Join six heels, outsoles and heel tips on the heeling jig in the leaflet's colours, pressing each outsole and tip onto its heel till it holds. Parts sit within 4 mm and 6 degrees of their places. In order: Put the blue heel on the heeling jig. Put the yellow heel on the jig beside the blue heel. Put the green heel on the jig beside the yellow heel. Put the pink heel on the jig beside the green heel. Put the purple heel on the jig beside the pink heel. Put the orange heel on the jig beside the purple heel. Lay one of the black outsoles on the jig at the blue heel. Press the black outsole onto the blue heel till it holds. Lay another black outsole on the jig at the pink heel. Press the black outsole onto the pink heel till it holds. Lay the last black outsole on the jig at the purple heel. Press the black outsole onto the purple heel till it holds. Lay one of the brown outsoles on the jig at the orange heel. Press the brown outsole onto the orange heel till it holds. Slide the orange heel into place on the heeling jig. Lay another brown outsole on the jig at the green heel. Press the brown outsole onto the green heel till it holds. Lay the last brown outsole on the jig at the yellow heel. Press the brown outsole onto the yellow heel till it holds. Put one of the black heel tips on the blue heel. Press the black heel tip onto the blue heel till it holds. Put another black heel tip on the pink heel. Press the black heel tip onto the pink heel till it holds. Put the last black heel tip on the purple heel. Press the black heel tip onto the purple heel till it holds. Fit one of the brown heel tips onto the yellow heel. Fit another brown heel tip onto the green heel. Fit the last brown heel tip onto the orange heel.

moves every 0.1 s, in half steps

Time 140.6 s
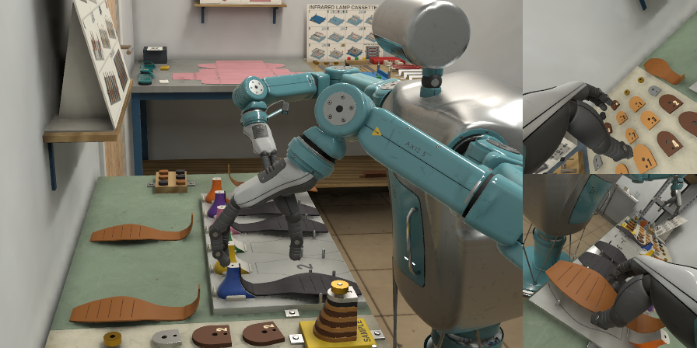C519 R509634634514599500512499401058t515510624i524586626m507580625e556587695 L503598457500600500599500513080t515501624i524406625m506406625e586578428

R486516499500504493500t502506500i499497499m499497499
R484524500499506491500
R486526499500504493500
R491522501
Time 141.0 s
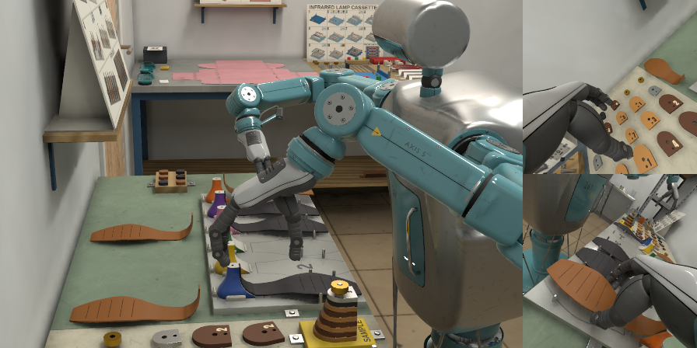C519 R506638634519598500509498400058t516509624i524586625m506579625e552589694 L503598457500600500599500513080t515501624i524406625m506406625e586578428

R496516500
R498512501500502500500
R499508498
R499504498
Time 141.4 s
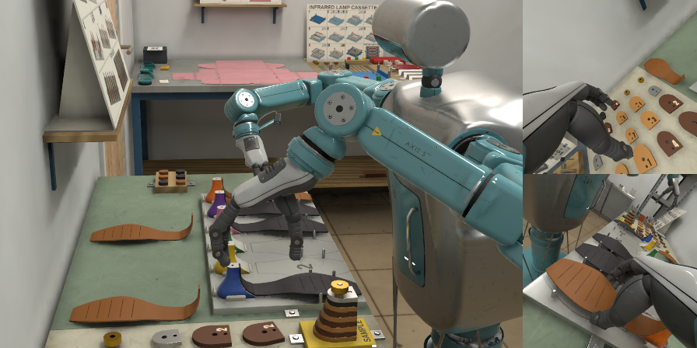C519 R506641634520598500508498400059t516509624i524586625m506580625e551590693 L503598457500600500599500513080t515501624i524406625m506406625e586578428

hold
hold
R501494502t499508500
R500488500
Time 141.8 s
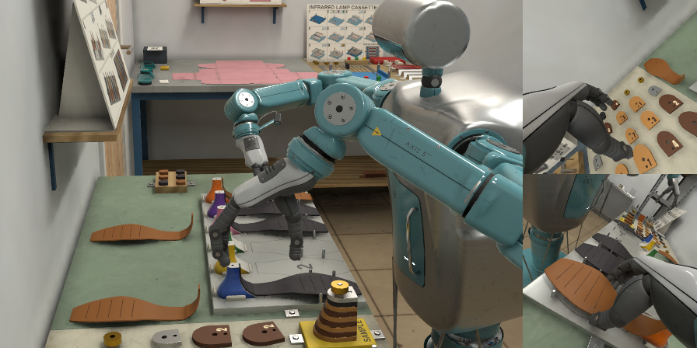C519 R506641634519598500508499400062t516507624i524587625m506581625e552590693 L503598457500600500599500513080t515501624i524406625m506406625e586578428

R497486499502494499500e492492498
R495490499502490499500
R495500499
R499512498
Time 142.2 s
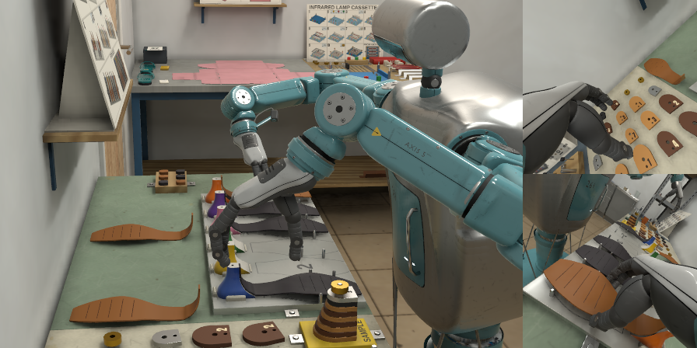C519 R505640634520598502513499401063t515506625i524588625m506581625e549589693 L503598457500600500599500513080t515501624i524406625m506406625e586578428

R500514500
R500510500
hold
R500502500
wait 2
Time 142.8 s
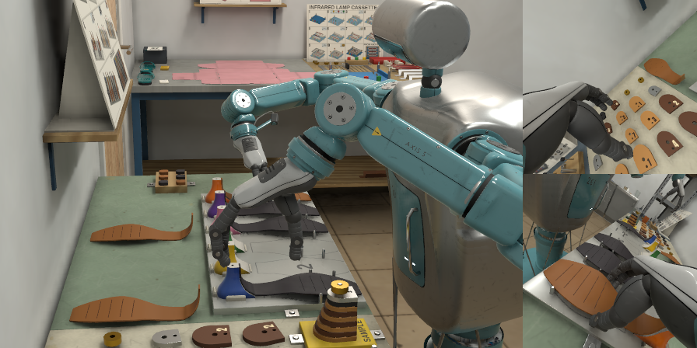C519 R505641634520598502512499401063t515506625i524588625m506581625e549589693 L503598457500600500599500513080t515501624i524406625m506406625e586578429

R500496500
R500490500
R500488500499504498500
R500490500499506498500
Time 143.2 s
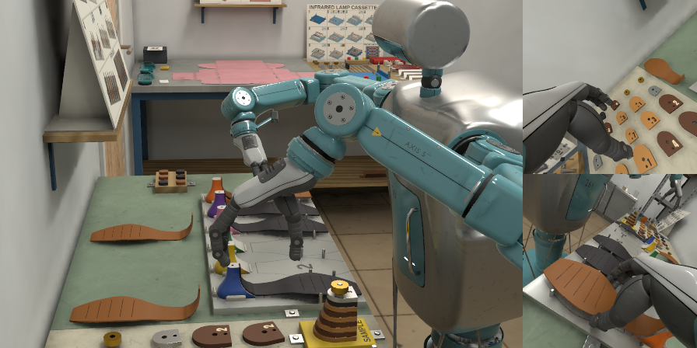C519 R505640634521598501511499401063t515506625i524588625m506581625e549589693 L503598457500600500599500513080t515501624i524406625m506406625e586578428

R500500500499504498500
R500508500
R500512500
R500510500
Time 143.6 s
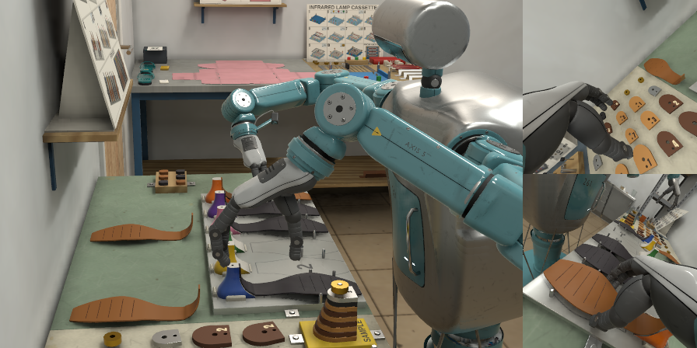C519 R505641634521598501510499400063t515506625i524588625m506581625e550589693 L503598457500600500599500513080t515501624i524406625m506406625e586578428

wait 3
R500502500t500505500i500497500m500498500
Rt500499500i500499500m500499500
Ri500501500m500501500
Rt500499500i500502500m500502500
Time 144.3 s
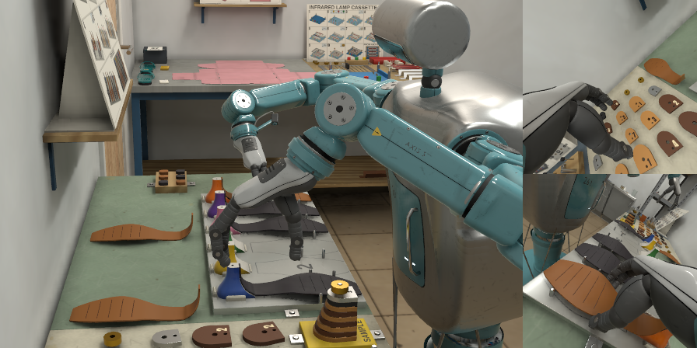C519 R505642634521598501510499400066t515504624i524588625m506581625e550589693 L503598457500600500599500513080t515501624i524406625m506406625e586578428

Rt500499500i500503500m500503500
Rt500498500i500503500m500503500
Rt500494500i500504500m500510500
Rt500495500
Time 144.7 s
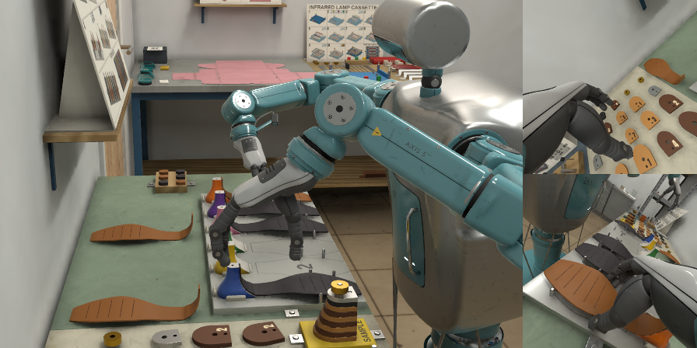C519 R505642634521598501510499400072t515502624i524592625m506586625e550589693 L503598457500600500599500513080t515501624i524406625m506406625e586578428

Rt500498500
Rt500501500
R500492500
R500476500
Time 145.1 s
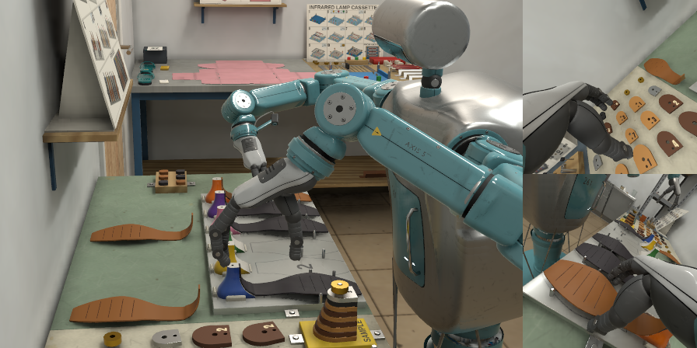C519 R505641634521598501510499400078t515500624i524594625m506593625e550589693 L503598457500600500599500513080t515501624i524406625m506406625e586578428

R488466491496500505500
R463464473486500513500
R440472456477500520500i500500501
R429482449472500523500
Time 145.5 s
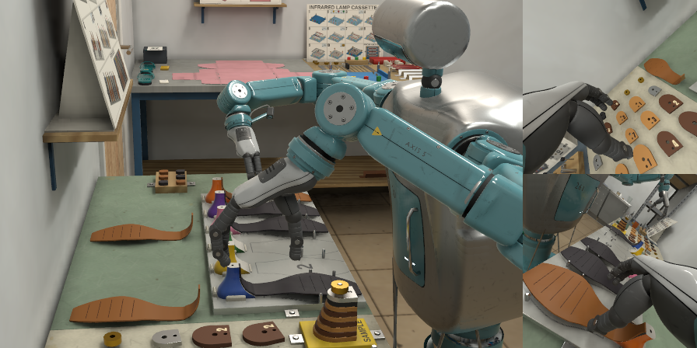C519 R498634628513599492510490401078t515500624i524594625m506593625e546589691 L503598457500600500599500513080t515501624i524406625m506406625e586578428

R437500456475500521500
R459522473485500514500i500499500
R480532489
R494530497
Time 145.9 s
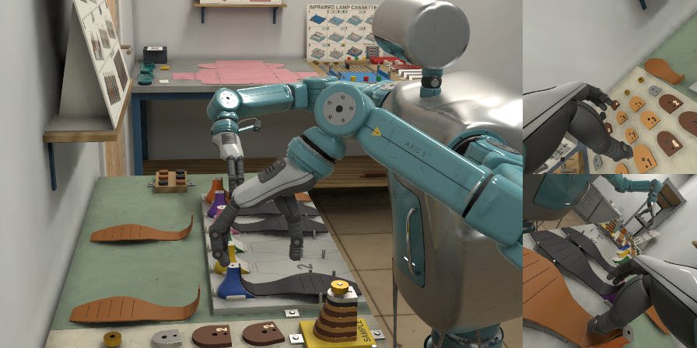C519 R488637621503598480512479403078t515500624i524593626m506593625e541593688 L503598457500600500599500513080t515501624i524406625m506406625e586578429

R499524498
R500526500
R501528502e500500500
R501526502497498499500
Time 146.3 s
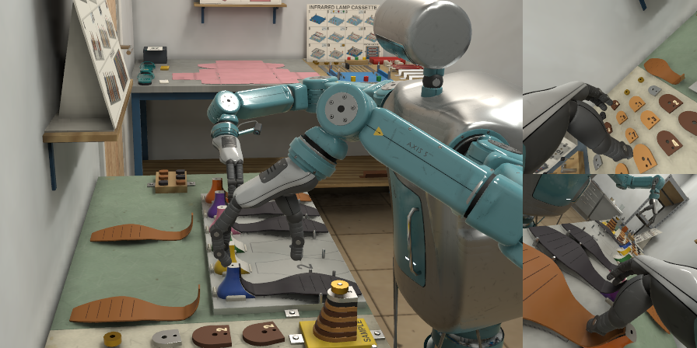C519 R487638621502598481512481402078t516499624i524593626m506593625e541592688 L503598457500600500599500513080t515501624i524406625m506406625e586578429

Rt499502500
hold
Rt498502500
R501516502
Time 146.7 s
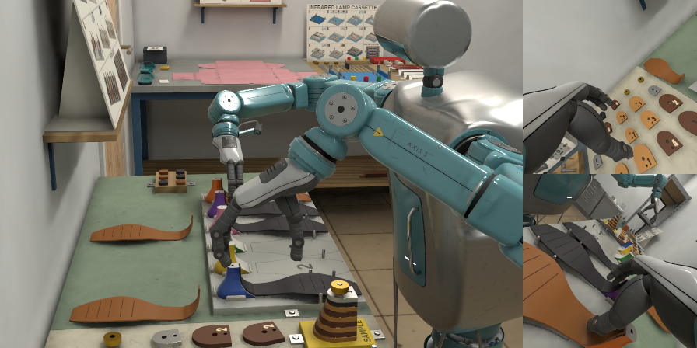C519 R487638621501598482512482402078t516500624i524593626m506593625e541592688 L503598457500600500599500513080t515501624i524406625m506406625e586578428

R500502500t498501501
R508486507497498495500t498501501
R523474516501498495500
R548474530511500491500t499500500
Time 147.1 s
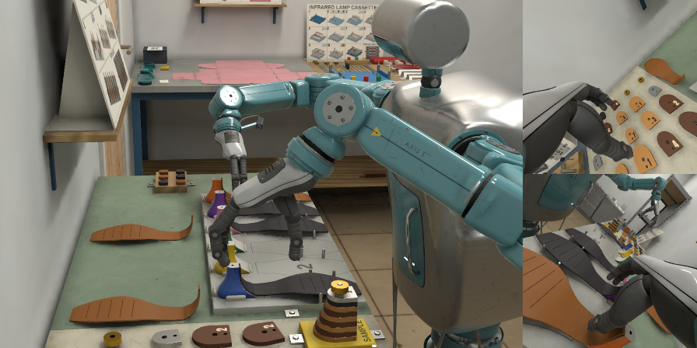C519 R491635624504599484512484402077t514501625i524593626m506593625e543591689 L503598457500600500599500513080t515501624i524406625m506406625e586578428

R567490544521500488500t501499500
R572510548525500488500
R564524542522500490500
R544530528514500492500
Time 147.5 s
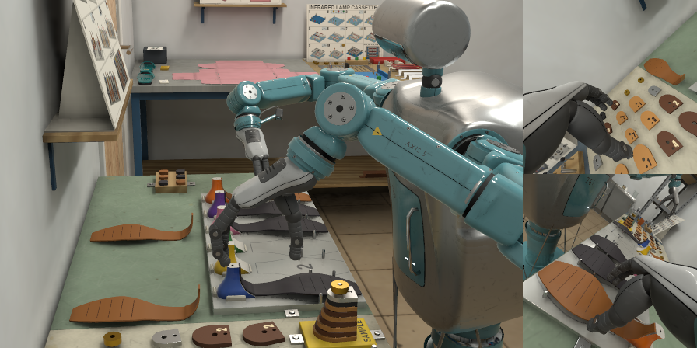C519 R505638634511599500511499401078t515500625i524593626m506593625e553588694 L503598457500600500599500513080t515501624i524406625m506406625e586578429

R519532512
R504526502
hold
hold
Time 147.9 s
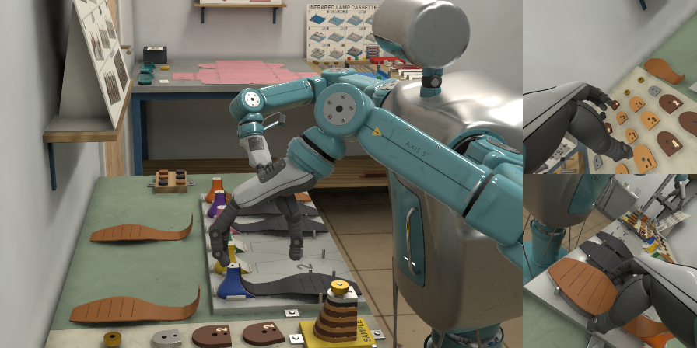C519 R506642634513599501511500401078t515500625i524593626m506593625e554588694 L503598457500600500599500513080t515501624i524406625m506406625e586578428

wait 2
Rt500503500i500496500m500495500
hold
Rt500503500i500496500m500495500
Rt500500499i500501500m500495500
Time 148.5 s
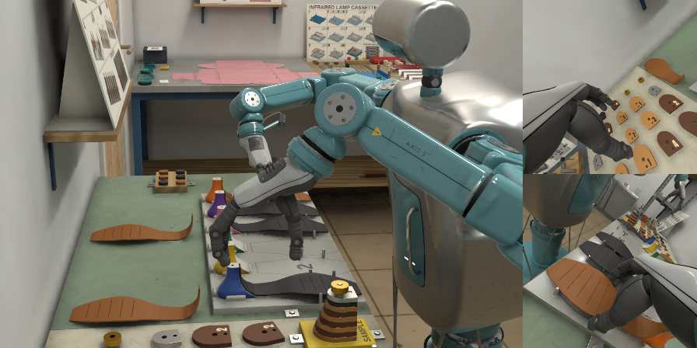C519 R506642634513599501511500401072t515502625i524590625m506588625e554588694 L503598457500600500599500513080t515501624i524406625m506406625e586578429

Rt500498500i500501500m500495500
Rm500495500
Rm500495500
Rm500495500
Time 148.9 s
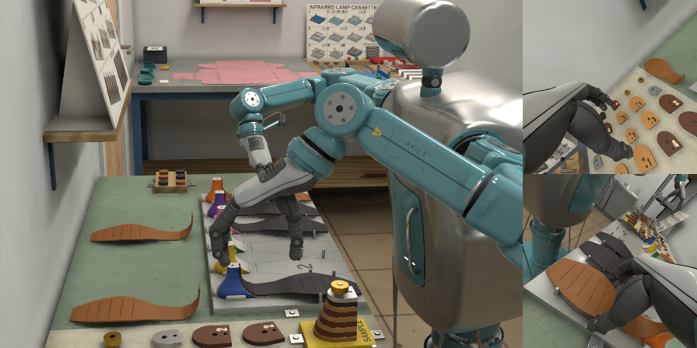C519 R506642634513599501511500401072t515500625i524591626m506583625e554588694 L503598457500600500599500513080t515501624i524406625m506406625e586578428

Rt500502500i500499500m500499500
Rt500506500i500497500m500498499
hold
Rt500506500i500497500m500497499
R500498500t500506500i500497500m500496500
R500492500m500495500
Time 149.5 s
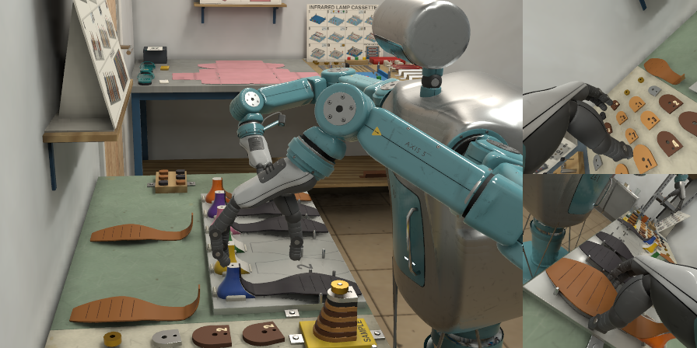C519 R506642634513599501511500401068t515503624i524589625m506582625e554588694 L503598457500600500599500513080t515501624i524406625m506406625e586578428

R500488500i500497500
R500486500
R500490500
R500494500
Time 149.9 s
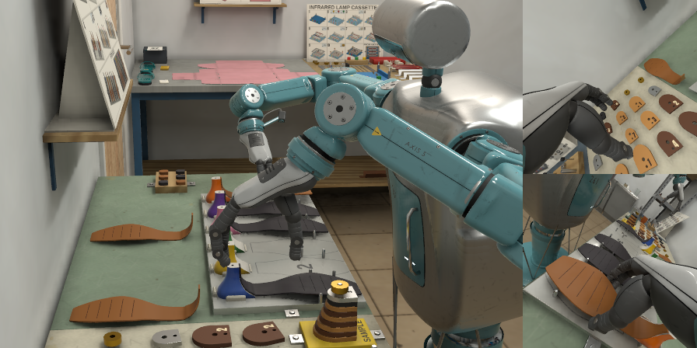C519 R506639634513599501511500401066t515503624i524588625m506581625e554588694 L503598457500600500599500513080t515501624i524406625m506406625e586578428

Rt501507500i500496500m500496499
Rt500506500i500496500m500496500
Rt500505500i500496500
Rt500502500m501499501
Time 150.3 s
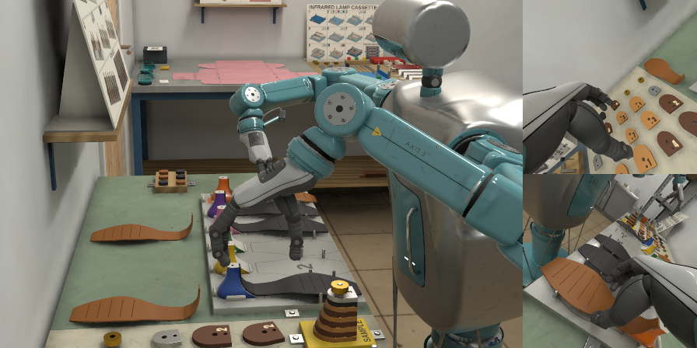C519 R506639634513599501511500401053t515511624i524584625m506575625e554588695 L503598457500600500599500513080t515501624i524406625m506406625e586578428

Rt500504500i500495500m501496500
Rt500504500i500495500m500495500
Rt500505500i500495500m500495500
Rt500505500i500495500m500495500
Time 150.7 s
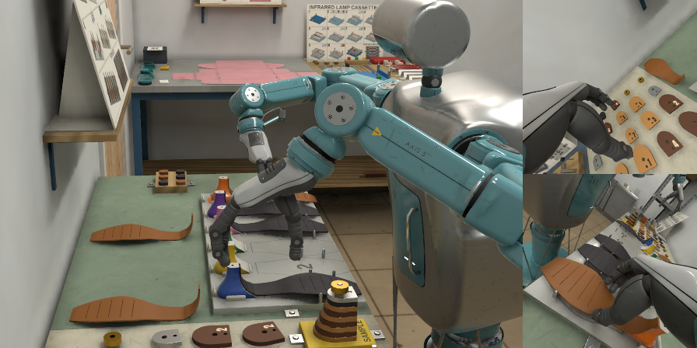C519 R506639634513599501511500401044t515515624i524578625m506571625e554588695 L503598457500600500599500513080t515501624i524406625m506406625e586578428

Rt500504500i500495500m500495500
Rt500504500i500495500m500495500
Rt500504500i500495500m500495500
Rt500505500i500495500m500495500
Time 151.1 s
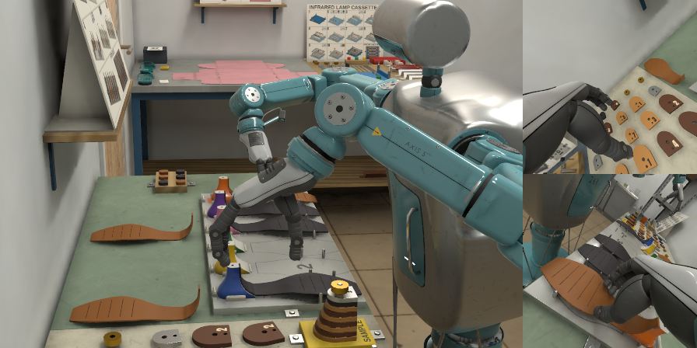C519 R506639634513599501511500401033t515520624i524572625m506565625e554588695 L503598457500600500599500513080t515501624i524406625m506406625e586578428

Rt500505500i500495500m500495500
Rt500505500i500495500m500495500
Rt500505500i500495500m500495500
Rt500505500i500495500m500495500
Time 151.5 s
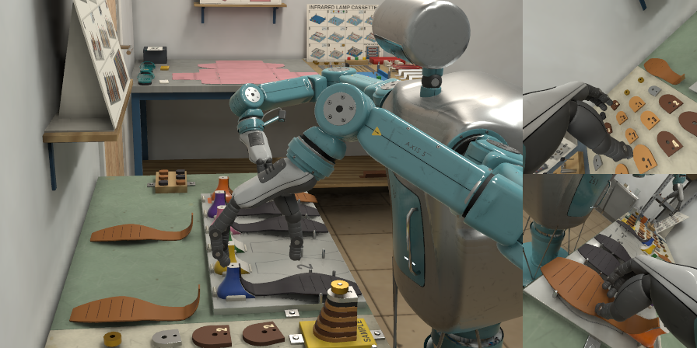C519 R506639634513599501511500401022t516526625i524566625m506559625e554588695 L503598457500600500599500513080t515501624i524406625m506406625e586578428

Rt500505500i500495500m500495500
Rt500505500i500495500m500495500
Rt499505500i500495500m500495500
Rt499505500i500495500m500496500
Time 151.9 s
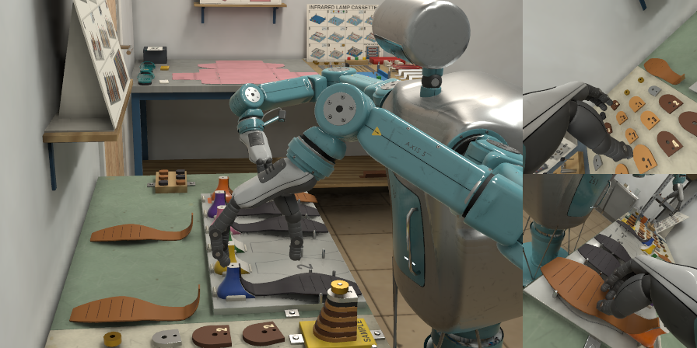C519 R506639634513599501511500401010t516532625i524560626m506553625e554588695 L503598457500600500599500513080t515501624i524406625m506406625e586578428

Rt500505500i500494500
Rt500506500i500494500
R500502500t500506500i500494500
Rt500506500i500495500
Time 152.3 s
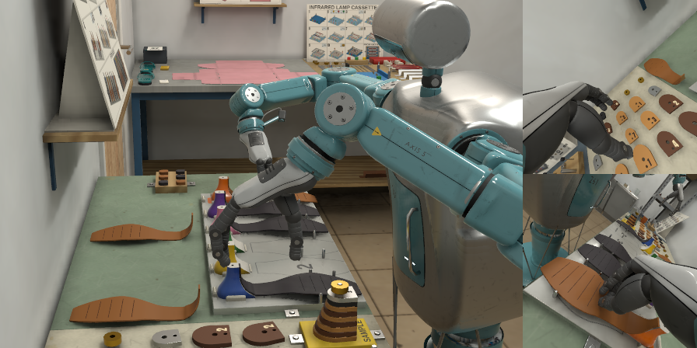C519 R506639634513599501511500401000t515538625i524554626m506550625e554588695 L503598457500600500599500513080t515501624i524406625m506406625e586578428

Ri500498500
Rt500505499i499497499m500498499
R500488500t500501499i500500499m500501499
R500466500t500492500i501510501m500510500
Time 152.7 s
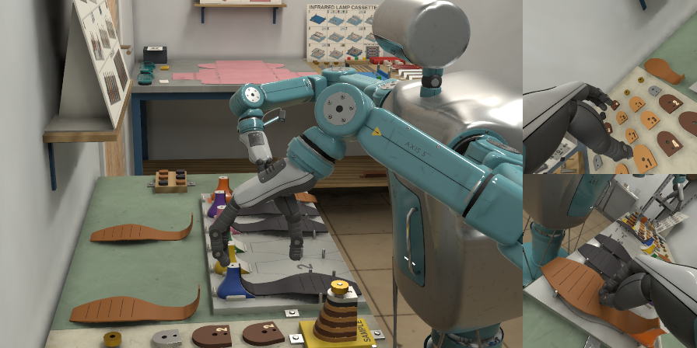C519 R506638634513599501511500401000t515541625i524551626m507551625e554588695 L503598457500600500599500513080t515501624i524406625m506406625e586578428

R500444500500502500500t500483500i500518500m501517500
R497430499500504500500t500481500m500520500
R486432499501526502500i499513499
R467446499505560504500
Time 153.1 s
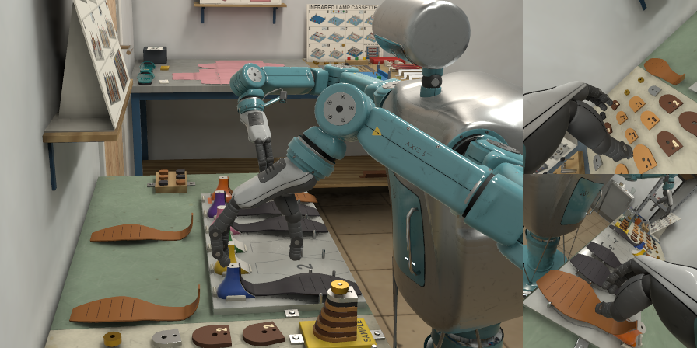C519 R505625634512599500503500400031t515524625i524568625m507570625e555586695 L503598457500600500599500513080t515501624i524406625m506406625e586578429

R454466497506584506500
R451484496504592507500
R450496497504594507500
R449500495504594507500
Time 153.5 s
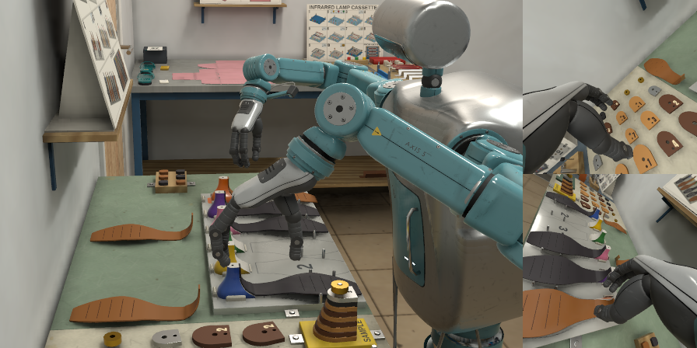C519 R495620633508600498442503419036t515521624i524572625m507573625e560584696 L503598457500600500599500513080t515501624i524406625m506406625e586578428

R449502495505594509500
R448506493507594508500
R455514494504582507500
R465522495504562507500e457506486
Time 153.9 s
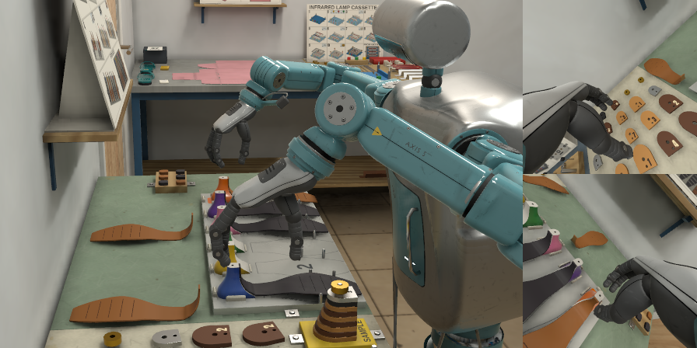C519 R484621632502600499404502471036t515521624i524572625m507573625e554585695 L503598457500600500599500513080t515501624i524406625m506406625e586578428

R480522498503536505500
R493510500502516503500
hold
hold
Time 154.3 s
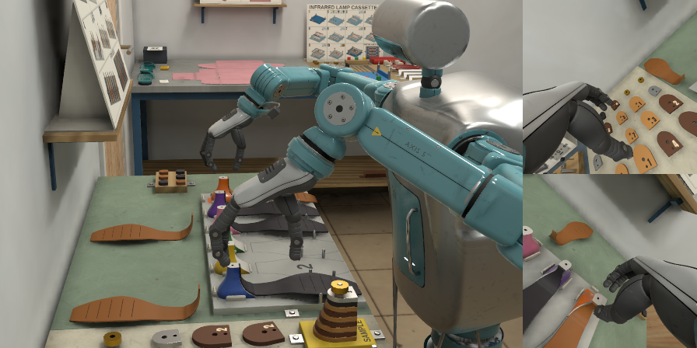C519 R482624632500600500401500488036t515521624i524572625m507573625e550586693 L503598457500600500599500513080t515501624i524406625m506406625e586578429

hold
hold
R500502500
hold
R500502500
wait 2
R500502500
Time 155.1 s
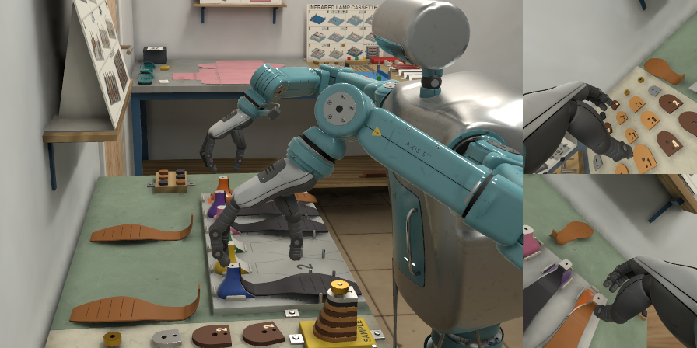C519 R482625632500600500401500488036t515521624i524572625m507573625e551586693 L503598457500600500599500513080t515501624i524406625m506406625e586578429

R502510499500498500500
R502518499
R502526499498498501500
R502528499499498503500
